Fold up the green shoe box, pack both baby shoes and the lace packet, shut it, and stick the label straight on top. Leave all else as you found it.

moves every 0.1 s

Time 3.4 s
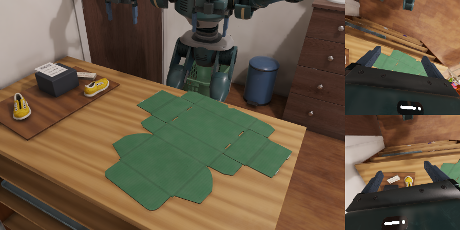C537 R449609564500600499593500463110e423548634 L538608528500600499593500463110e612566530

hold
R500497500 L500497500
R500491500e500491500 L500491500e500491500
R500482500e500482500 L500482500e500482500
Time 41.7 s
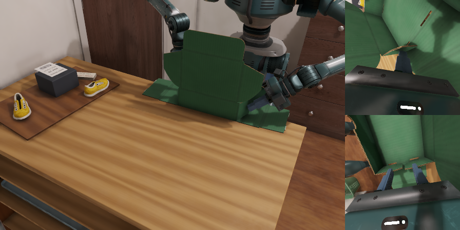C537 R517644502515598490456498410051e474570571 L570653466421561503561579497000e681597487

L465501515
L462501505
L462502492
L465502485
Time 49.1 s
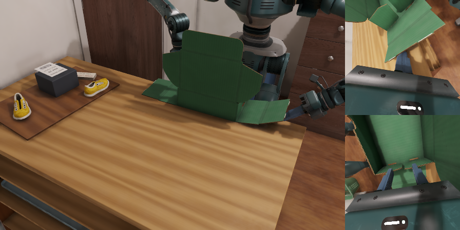C537 R517644501515598489456497410051e474570571 L599656454424563515564569534000e691592493

L498499500499500500515
L489490506492503496500
L479480513484506491530e501481496
L474476515479508488500
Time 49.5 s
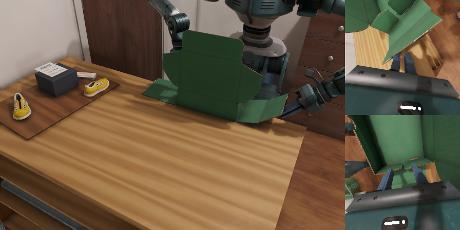C537 R517644501515598489456497410051e474570571 L595652456428569510569569524016e692588493

L475478514478510487528
L475483513479512486500
L478483509479512486525
L479484508479513485500
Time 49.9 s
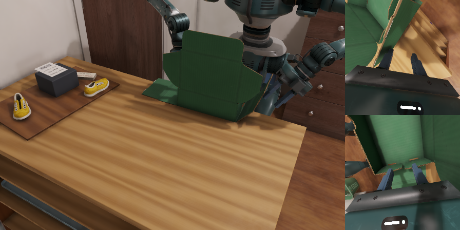C537 R517644501515598489456497410051e474570571 L586642461442581496581558492052e687583488

L478485507480513485522
L476486507482513485500
L476489506485512486522
L476496507489509488500
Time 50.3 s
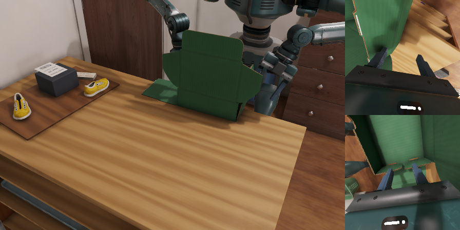C537 R517644501515598489456497410051e474570571 L577636465458589482587534464083e675579481

L477504507492506491510
L477515508496503495500
L479522509499502498485
L482522508500501499500
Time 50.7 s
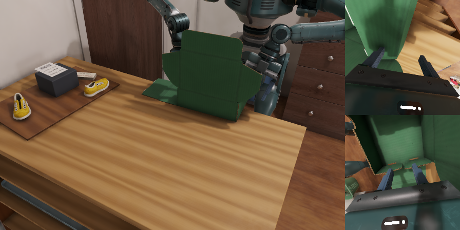C537 R517644501515598489456497410051e474570571 L568640468464590477587523457090e662580476

L485517506500500498472
L488516505499500495500
L491517504497500491479e474499495
L494525502496500487500
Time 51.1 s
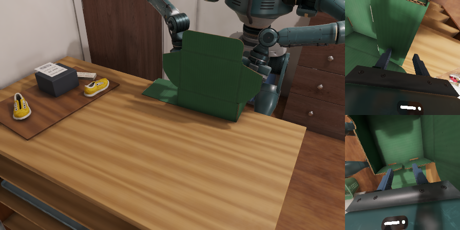C537 R517644501515598489456497410052e474570571 L563644471468591474588519456058e653582475

L497531501495500485493
L500534500496500489500
L504532498498500494485
L506523497
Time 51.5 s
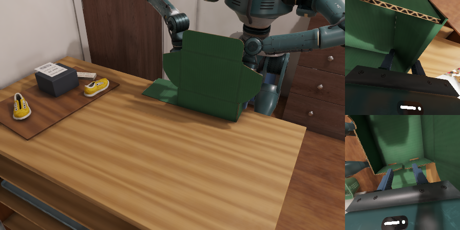C537 R517644501515598490456497410051e474570571 L563657471483593468589501455038e643585474

L506513496500499499478
L505505496
L505502496500500499477
L503499497
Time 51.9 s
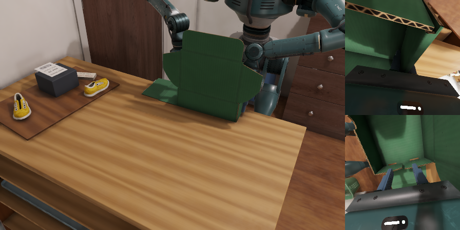C537 R517644501515598490456497410051e474570571 L565660470484593467590500456009e645586475

L501497498
hold
L501498498
hold
hold
